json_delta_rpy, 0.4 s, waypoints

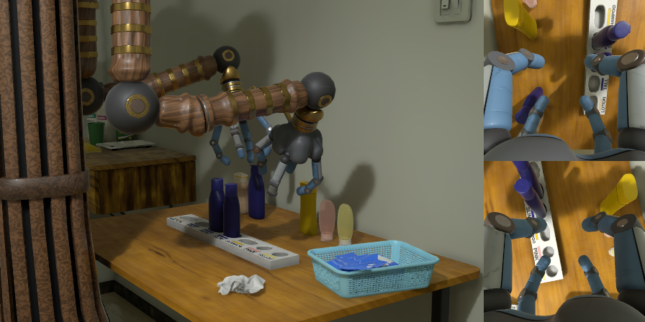R 458 -148 188, 1 59 -80, 67 -60 -43, 85, tips 0 -52 179, 52 0 179, 0 52 179, -52 1 179. L 477 102 216, 5 -34 -94, -60 -76 25, 94, tips 0 57 179, 56 0 179, 0 -57 179, -56 0 179. Camera -339 -1623 495, 42 90 -15, 91 -42 -1

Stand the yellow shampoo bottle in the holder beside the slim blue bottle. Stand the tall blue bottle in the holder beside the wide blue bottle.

{"right": {"position": {"x": 123.9, "y": 102.7, "z": 2.6}, "rotation": {"roll": 3.7, "pitch": -1.1, "yaw": 6.1}, "thumb": {"thumb_x": 0.0, "thumb_y": -0.1, "thumb_z": 0.0}, "index": {"index_x": 0.1, "index_y": 0.0, "index_z": -0.1}, "middle": {"middle_x": 0.1, "middle_y": -0.4, "middle_z": -0.1}, "ring": {"ring_x": 0.4, "ring_y": -0.1, "ring_z": -0.1}}, "left": {"position": {"x": 73.0, "y": 96.9, "z": -2.2}, "rotation": {"roll": -15.5, "pitch": -2.8, "yaw": 2.8}, "thumb": {"thumb_x": 0.0, "thumb_y": 0.4, "thumb_z": 0.2}, "index": {"index_x": 0.7, "index_y": 0.0, "index_z": 0.0}, "middle": {"middle_x": 0.2, "middle_y": -0.4, "middle_z": -0.1}, "ring": {"ring_x": -0.1, "ring_y": -0.1, "ring_z": -0.1}}}
